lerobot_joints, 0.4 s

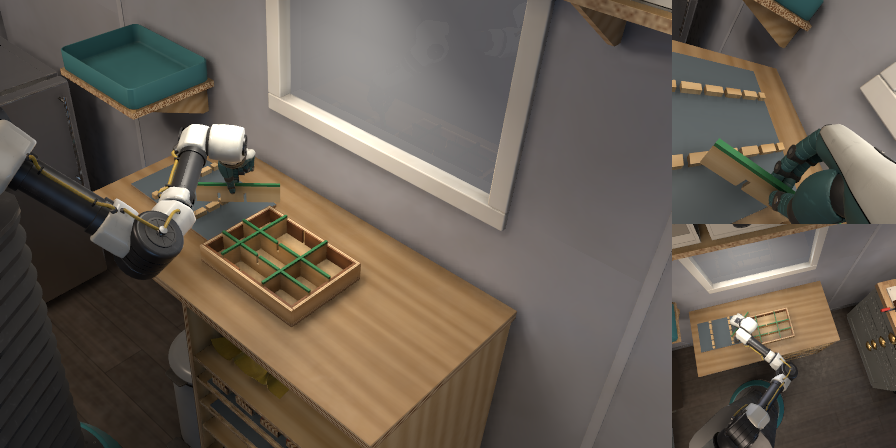R joints 2 52 102 56 -59 -7, 468 -439 967, 6 0 -100, 96 27 6, 1, tips 15 39 125, 24 55 125, 7 55 126, -10 42 56, -22 42 51. Torso joints 440. Base. Camera -854 -978 1974, 77 17 -62, 24 -97 3
{"j1.pos": 1.7, "j2.pos": 52.3, "j3.pos": 102.2, "j4.pos": 56.3, "j5.pos": -58.6, "j6.pos": -6.9, "grip.pos": 1, "thumb_x.pos": 14.8, "thumb_y.pos": 38.9, "thumb_z.pos": 124.6, "index_x.pos": 23.6, "index_y.pos": 54.9, "index_z.pos": 125.2, "middle_x.pos": 7.2, "middle_y.pos": 54.7, "middle_z.pos": 125.8, "ring_x.pos": -10.4, "ring_y.pos": 42.2, "ring_z.pos": 55.9, "little_x.pos": -21.9, "little_y.pos": 41.8, "little_z.pos": 50.6, "t1.pos": 440.1, "forward.pos": 0.0, "left.pos": 0.0, "turn_left.pos": 0.0}

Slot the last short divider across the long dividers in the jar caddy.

{"j1.pos": -7.1, "j2.pos": 71.4, "j3.pos": 93.6, "j4.pos": 95.6, "j5.pos": -49.3, "j6.pos": -41.0, "grip.pos": 0, "thumb_x.pos": 16.8, "thumb_y.pos": 55.1, "thumb_z.pos": 118.8, "index_x.pos": 22.0, "index_y.pos": 47.4, "index_z.pos": 122.2, "middle_x.pos": 5.4, "middle_y.pos": 45.0, "middle_z.pos": 120.9, "ring_x.pos": -10.6, "ring_y.pos": 42.4, "ring_z.pos": 55.6, "little_x.pos": -21.5, "little_y.pos": 41.8, "little_z.pos": 50.6, "t1.pos": 440.1, "forward.pos": 0.0, "left.pos": -0.1, "turn_left.pos": 0.0}
